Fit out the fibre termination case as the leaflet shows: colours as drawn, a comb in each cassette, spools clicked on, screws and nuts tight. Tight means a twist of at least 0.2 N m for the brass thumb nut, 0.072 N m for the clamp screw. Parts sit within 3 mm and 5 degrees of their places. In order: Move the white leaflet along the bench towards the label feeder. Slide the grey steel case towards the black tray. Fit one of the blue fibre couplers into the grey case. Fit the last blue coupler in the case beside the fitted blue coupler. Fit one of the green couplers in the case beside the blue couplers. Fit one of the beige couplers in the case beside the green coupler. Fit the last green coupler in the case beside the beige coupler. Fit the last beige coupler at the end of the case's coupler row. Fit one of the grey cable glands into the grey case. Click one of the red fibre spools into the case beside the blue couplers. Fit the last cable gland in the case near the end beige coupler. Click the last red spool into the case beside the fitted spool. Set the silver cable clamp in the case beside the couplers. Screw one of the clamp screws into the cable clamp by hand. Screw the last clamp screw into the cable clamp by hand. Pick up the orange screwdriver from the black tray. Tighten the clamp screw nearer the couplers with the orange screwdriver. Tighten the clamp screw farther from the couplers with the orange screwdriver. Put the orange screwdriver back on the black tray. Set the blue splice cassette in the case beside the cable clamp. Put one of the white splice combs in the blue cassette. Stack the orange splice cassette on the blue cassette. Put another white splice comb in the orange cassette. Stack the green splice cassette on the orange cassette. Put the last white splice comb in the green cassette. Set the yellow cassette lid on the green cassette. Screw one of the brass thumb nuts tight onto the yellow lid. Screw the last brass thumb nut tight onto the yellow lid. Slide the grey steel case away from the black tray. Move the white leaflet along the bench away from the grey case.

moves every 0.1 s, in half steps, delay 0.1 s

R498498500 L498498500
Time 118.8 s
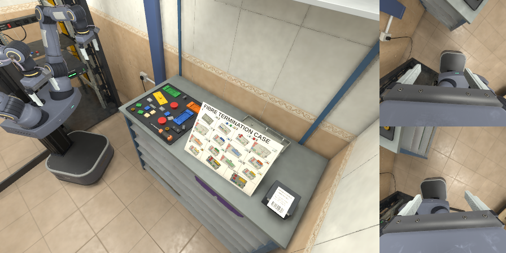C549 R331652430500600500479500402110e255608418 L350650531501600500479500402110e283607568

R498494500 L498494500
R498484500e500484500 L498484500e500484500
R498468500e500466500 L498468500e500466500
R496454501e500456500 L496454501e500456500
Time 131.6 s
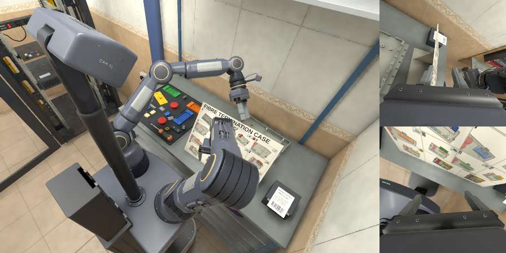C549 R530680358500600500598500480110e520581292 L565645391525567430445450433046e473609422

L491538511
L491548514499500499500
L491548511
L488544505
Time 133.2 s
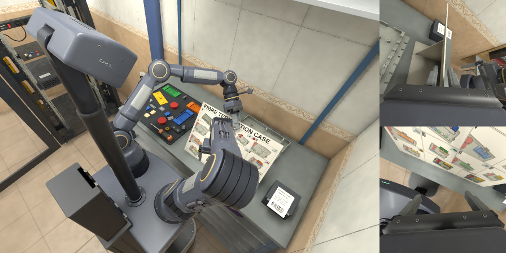C549 R530680358500600500598500480110e520581292 L561662392525566429445450434016e469611427

L497500500
hold
L497490500
L497470500
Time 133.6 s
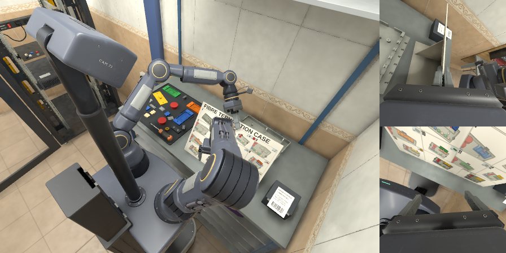C549 R530680358500600500598500480110e520581292 L561662393525566430445450433003e469611427

L496438498
R496498498 L493412501
L477414516499494499500
L450434540499488499500
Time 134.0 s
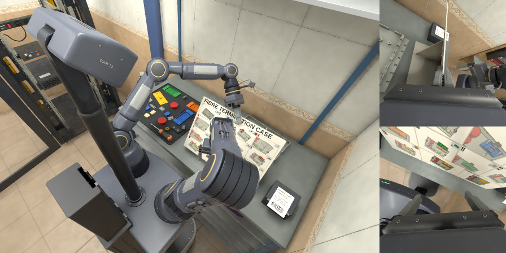C549 R530680358500600500598500480110e520581291 L561651393525567430445450433003e468608425

L426462559499484499500
L413480568499480501500
L413492568499480501500
L414496569501482501500
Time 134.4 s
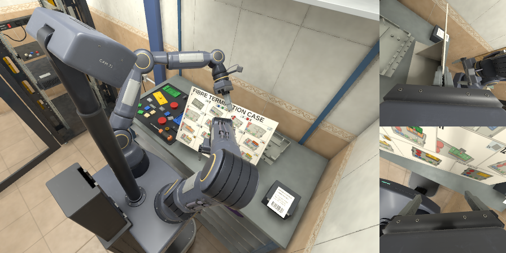C549 R530680358500600500598500480110e520581292 L547642404534566433453450427003e451599428

L417496567501482501500
L413496568499480501500
L413494568499480501500
L417494567500482500500
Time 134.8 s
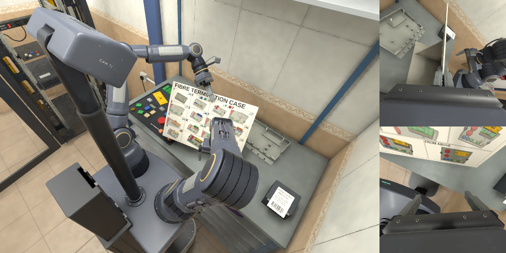C549 R530680358500600500598500480110e520581292 L529642419544566439464450421003e431593427

L417496567500482500500
L414496569499480501500
R511502509501496499460 L415494567499480501500
R530510527501486499460 L415496567501482501500
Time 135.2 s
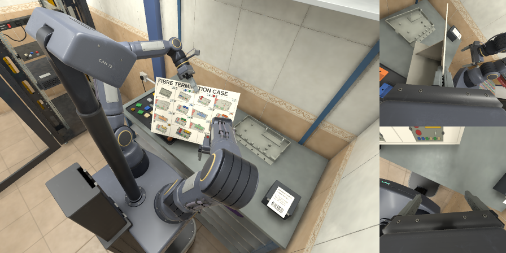C549 R530680358500600500598500480110e520581292 L513641432551566445475450417003e417589422

R549518548500476500460 L416496568500482500500
R564524561500472500500 L417496570499480501500
R572526567500468500460 L416494568499480501500
R570524566501468499460 L416494565500482500500
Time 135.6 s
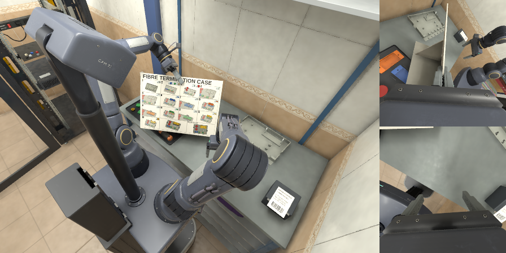C549 R540684368500600500600500495091e529583303 L492640450559566454489450414003e409588417

R570524569501466499460 L415496567500480500500
R570526569501466499463 L416496568500480500500
R572526567501468499500 L417496567499480501500
R574526570501466499500 L415496567499480501500
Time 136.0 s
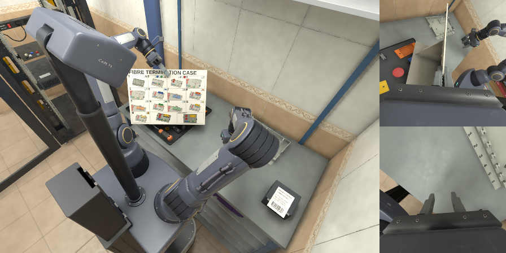C549 R555689383499600500598501520034e541589318 L474640465565566463502450413003e405588415

R572524570501466499500 L416494565500480500500
R570524569501466499500 L416494568500480500500
R573526569501468499500 L414496569500480500500
R573526569501468499500 L416498568500480500500
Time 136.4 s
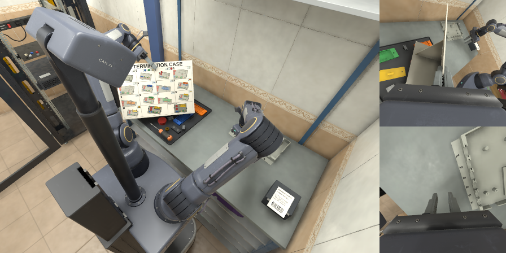C549 R571695399500600500590500544026e552600332 L456639480570566473515450415003e403590419

R566524564501468499500 L428496557500482500500
R560524557501472499500 L443496541500486500500
R546528542501480499500 L465496524
R530530524501488499500 L485496508
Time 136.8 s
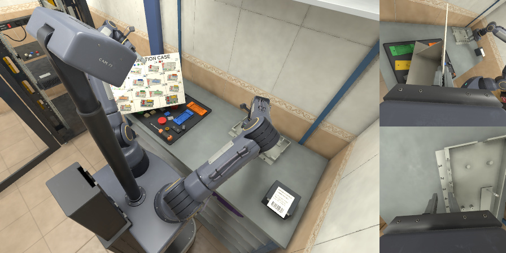C549 R586701413500600500577500563026e559614345 L440639493573567483526450417003e400595425

R515524511501494499500 L499496499499498499500
hold
hold
hold
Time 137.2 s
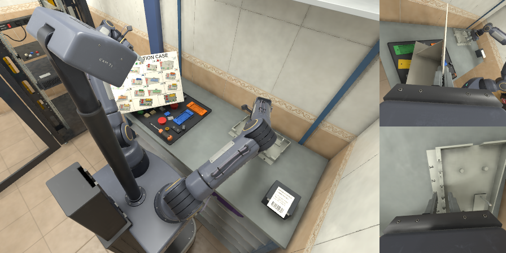C549 R590706417500600500573500568026e561620349 L438639495573566484527450418003e400596426

hold
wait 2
R502498496 L503496494
hold
hold
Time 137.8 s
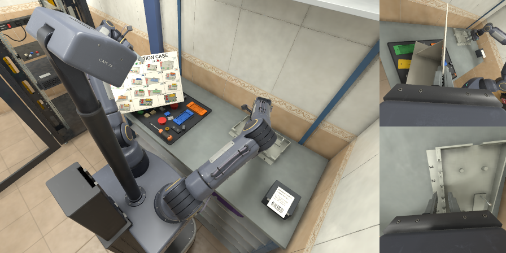C549 R590706417500600500573500568026e561620349 L438639494573566484527450418003e400596426

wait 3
L500496494
hold
hold
L500496497
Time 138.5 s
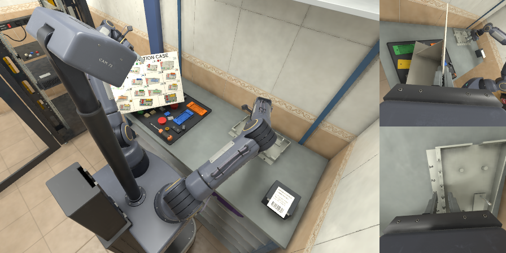C549 R590706417500600500574500568026e561620349 L438639494573566484527450418003e400595426

R497496497
R490486504
R482480510
R482496510
R490518507499500501500
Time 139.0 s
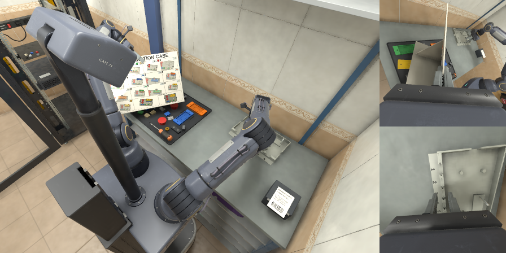C549 R588703419500600500574499568026e560619349 L438639494573566484527450418003e400595426

R496520501
hold
hold
hold
hold
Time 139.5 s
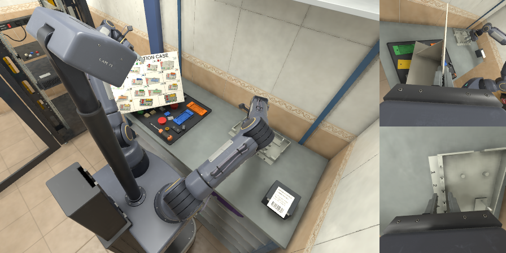C549 R587707420500600500574500568026e560621351 L438639494573566484527450418003e400595426

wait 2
R500486497501500499500
R500476497
R500492497
R500514497
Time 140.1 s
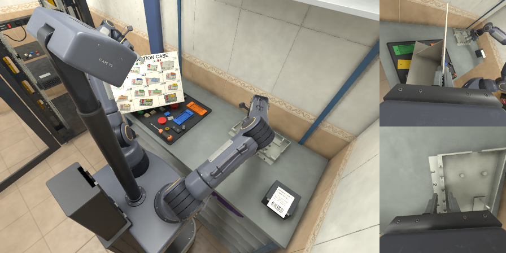C549 R587704420500600500574500568026e559619350 L438639494573566484527450418003e400595426

R500516497
R500506497
hold
hold
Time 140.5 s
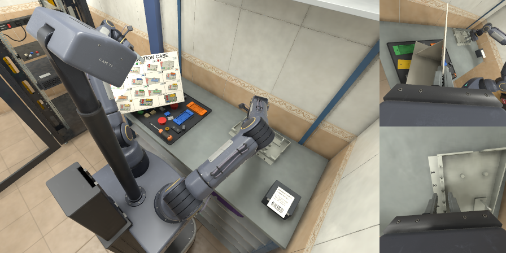C549 R587706420500600500574500568026e560620351 L438639494573566484527450418003e400595426

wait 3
R506522492
R511544488e517528498
R509546489e517530501
R503536494501500501500e510522505
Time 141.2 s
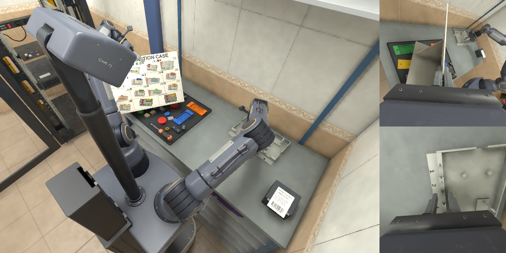C549 R588710419500600500574500568026e561623351 L438639494573566484527450418003e400595426

R500532497
R500528497
R500516497
hold
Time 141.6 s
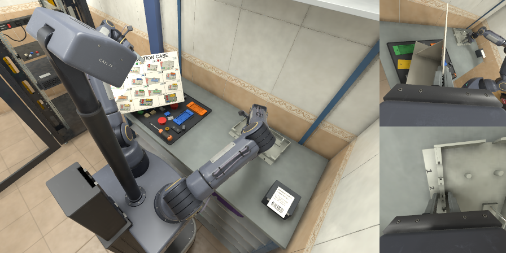C549 R588718418499600500574500568026e563627352 L438639494573566484527450418003e400595426

hold
R500498497500500500474
hold
hold
hold
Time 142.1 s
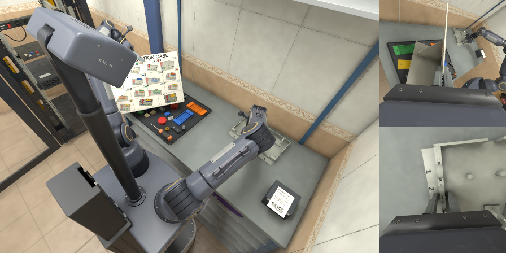C549 R588720418500600500574500568026e563627352 L438639494573566484527450418003e400595426

hold
hold
R496498496
R475498487500498500500
R451498479
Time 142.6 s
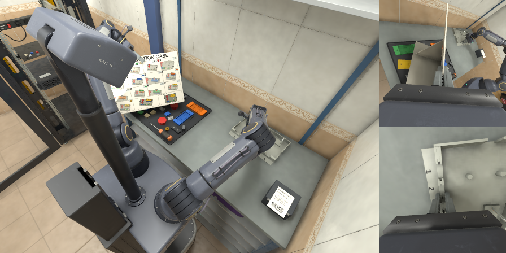C549 R588720418500600500573500568012e563627352 L438639494573566484527450418003e400595426

R428498471
R417496468
R417496468500500500500
R422494471
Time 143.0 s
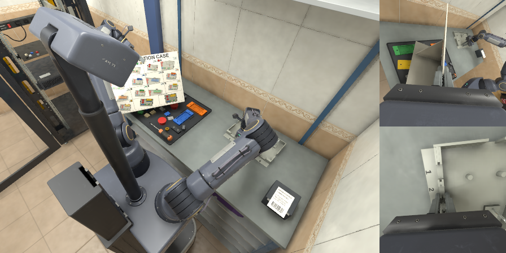C549 R578720414500600501572500569012e561620348 L439639494573566484527450418003e400595425

R423494472
R422492471500500500500
R421492469
R422492471500500500500
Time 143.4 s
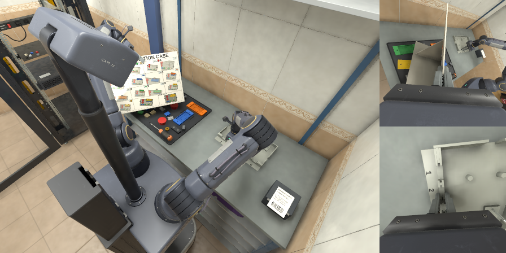C549 R564720408500600500571500570012e557613346 L439639494573566484527450418003e400595425

R422492471
R423492472500498500500
R425492471
R423492472
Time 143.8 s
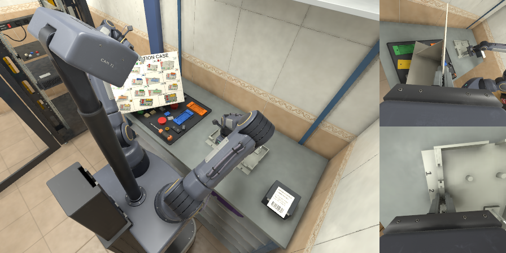C549 R550720402500600500570500571012e552607345 L439639494573566484527450418003e400595425

R425492471500498500500
R425492471
R425492471
R425492471500500500500
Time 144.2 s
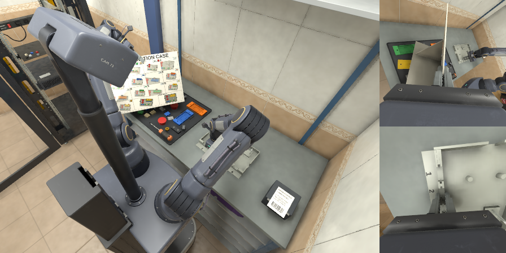C549 R536720397500600500569500572012e547602346 L439639494573566484527450418003e400595425

R425492471
R428492471500500500500
R426492469e473484509
R428492471500498500500
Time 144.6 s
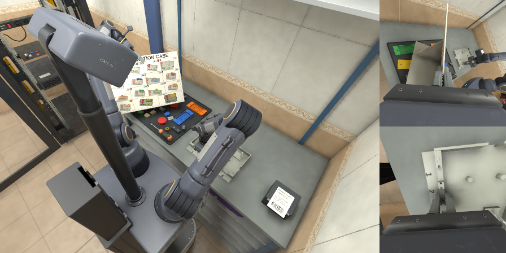C549 R522720391500600500568500573012e540599348 L439639494573566484527450418003e400595425

R437492476
R446492479501500501500
R465492486
hold
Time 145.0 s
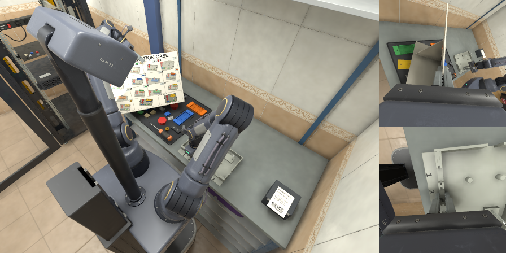C549 R510720387500600500567500574012e534596350 L439639494573566484527450418003e400595426

R493492495
hold
hold
R497494497
R499496496500500500514
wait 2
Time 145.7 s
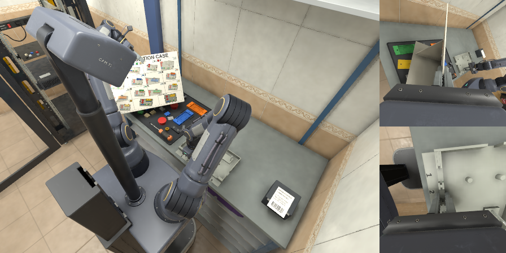C549 R509720386500600500567500574012e534596351 L438639494573566484527450418003e400595426

hold
R500500497
hold
R501500499
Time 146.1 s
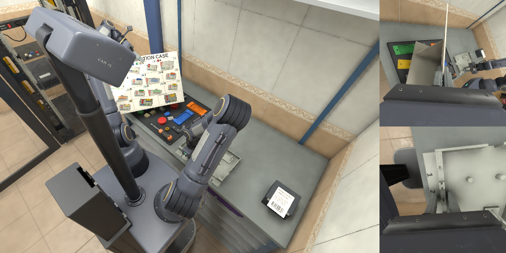C549 R508720386500600500567500574026e534596350 L438639494573566484527450418003e400595426

hold
hold
R500474497
R500448497
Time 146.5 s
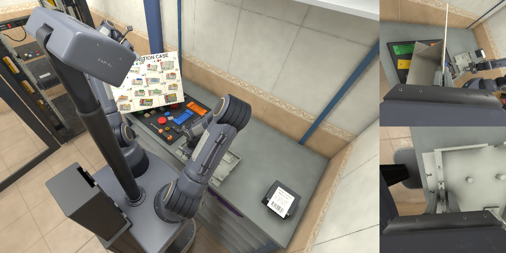C549 R509720386500600500567500574026e534596350 L438639494573566484527450418003e400595426

R500420494
R502408493501502501500
R509420486501514501500
R517442477500524500500
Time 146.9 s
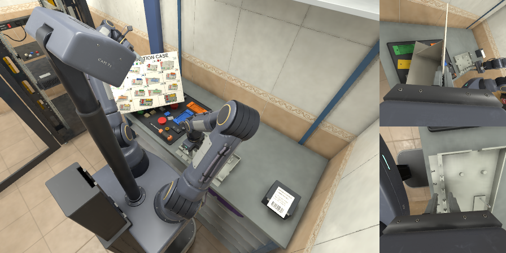C549 R509703385500600501569500573026e534589337 L438639494573566484527450418003e400595426

R524472467499532501500
R527498465499536501500
R527506465500538500500
R526502463500538500500
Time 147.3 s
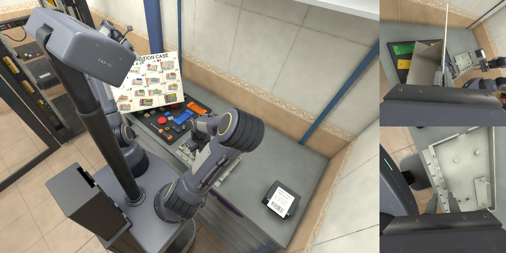C549 R514698379499600501585500553026e533585325 L438639494573566484527450418003e400595426

R527492462500538500500
R527484462499538499500
R527476462500538500500
R527470462500538500500
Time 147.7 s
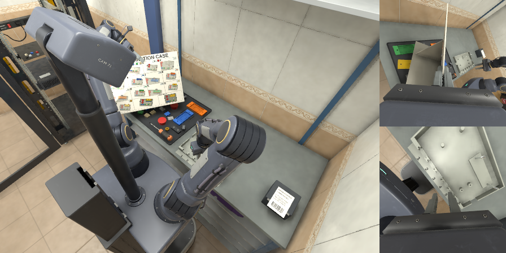C549 R520696371500600500596500527026e531583316 L438639494573566484527450418003e400595426

R527462462500538500500
R527458465500538500500
R529454463500538500500
R527452465500536500500
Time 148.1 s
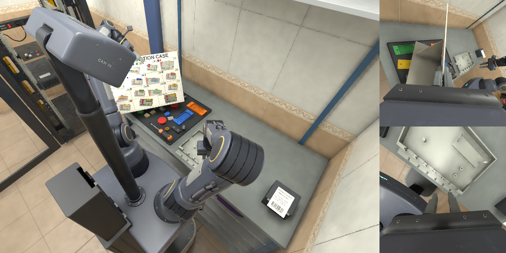C549 R526688364500600501600500499026e526581303 L438639494573566484527450418003e400595426

R521460470499528501500
R515474478499520501500
R508486488
hold
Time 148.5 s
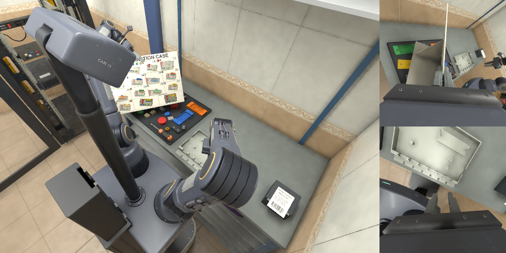C549 R530680358499600501598501479026e520581292 L438639494573566484527450418003e400595426

R500498497499500499500
hold
hold
hold
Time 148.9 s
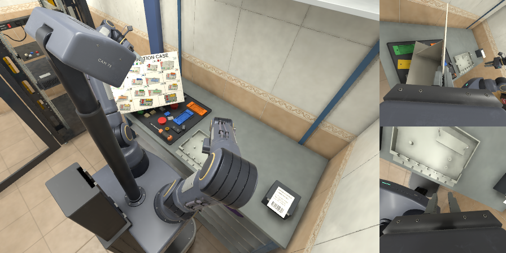C549 R530680358500600500598500479026e520581292 L438639494573566484527450418003e400595426

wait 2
B500500497
B499498487
B497496473
B495494459
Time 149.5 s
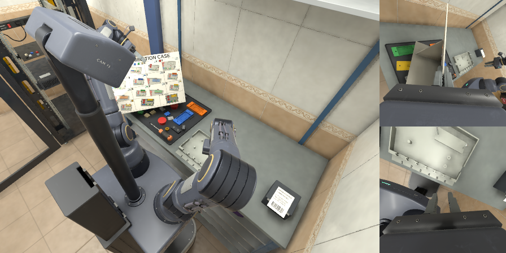C549 R531680356500600500597500476026e519581290 L443639494573566482525450417003e402595426

B493493447
B492491438
B492490431
B492490427
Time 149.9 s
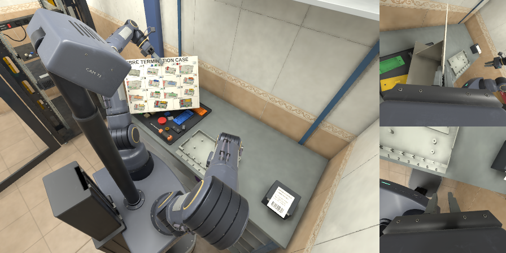C549 R534680337500600500592500461026e512581276 L470639488569566470511450414003e417595428

B491491426
B491491429
B492491436
B493492444
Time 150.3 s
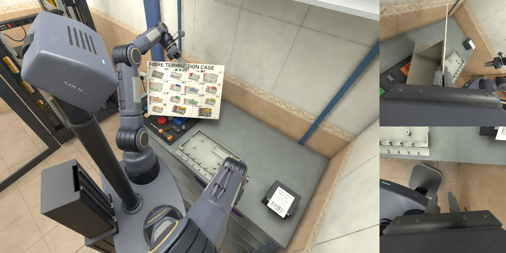C549 R534680314500600500581500442026e499581259 L504639475561566456492450414003e439595428

B495494455
B497496467
B498497481
B499499491
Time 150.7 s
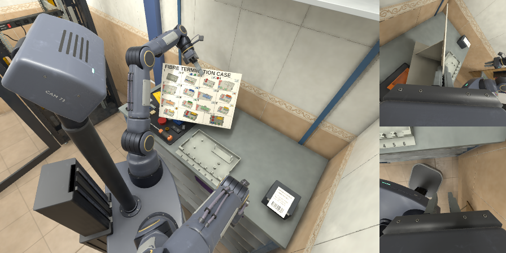C549 R531680301500600500574500433026e489581249 L520639464555566449482450415003e453595425

B501499488
B502498476
B502496461
B503495449
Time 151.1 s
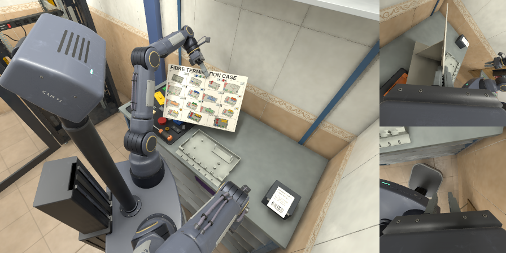C549 R530680295500600500570500428026e486581246 L530639460552566446477450417003e458595424

B504494438
B504494432
B504494429
B504494427
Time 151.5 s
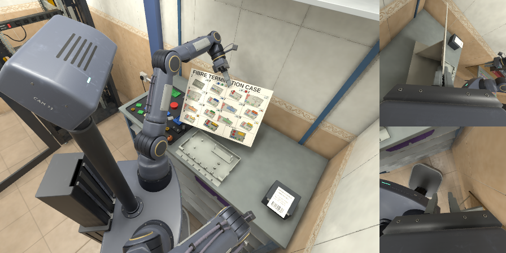C549 R528680280500600500557500418026e474581239 L554639442542566438463450422003e479595419

B504493427
B504494433
B503495441
B503496451
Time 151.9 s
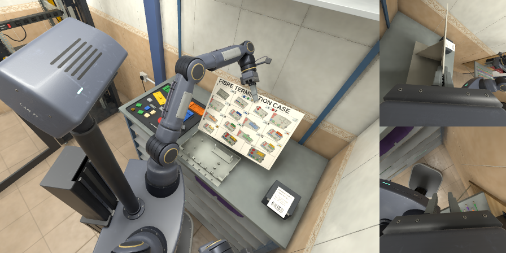C549 R519680260500600500536500407026e459581233 L583639411526566430446450432003e502595408

B502496462
B502498476
B501499490
hold
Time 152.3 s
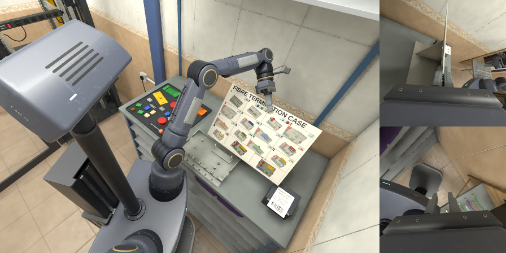C549 R514680253500600500526500404026e450581231 L592639397519566428439450438003e513595400

hold
hold
hold
L522494519500498500500
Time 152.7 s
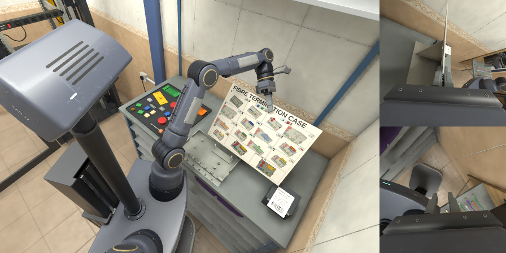C549 R514680253500600500526500404026e450581231 L592639397519566428440450438003e514595400

L548494539
L563508552498496501500
L560522548
L540540533
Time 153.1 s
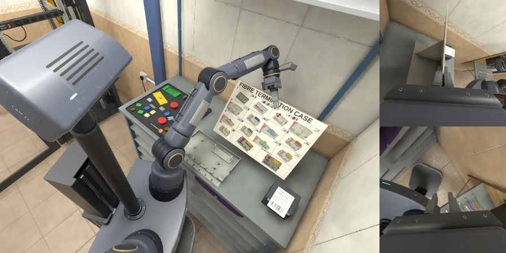C549 R514680253500600500526500404026e450581231 L603640406520566428441450437003e524605404

L516554514500498500500
L503560503500498500500
L498560499
L496554499
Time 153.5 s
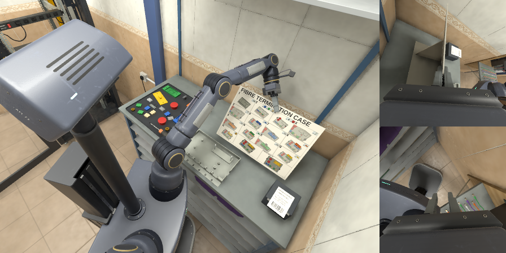C549 R514680253500600500527500404026e450581231 L607652409522566428441450436003e530613407

L496544499
L496530499
L495518497
L495508497
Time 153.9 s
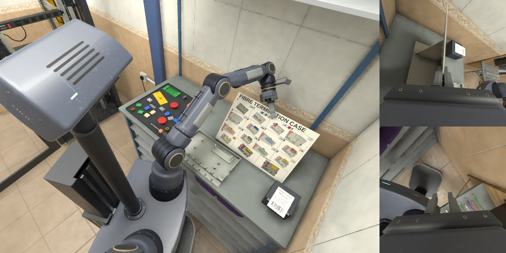C549 R514680253500600500526500404026e450581231 L607662409521566428441450436003e530614408

hold
L498498499
hold
L498500499500500500540
